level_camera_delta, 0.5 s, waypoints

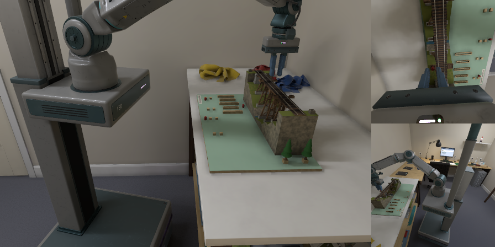R 320 273 899, 0 100 0, -100 0 -3, 17. Base. Camera 440, 0 47 88, 100 0 0

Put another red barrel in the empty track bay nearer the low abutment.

R418505540500500500506 B500500500
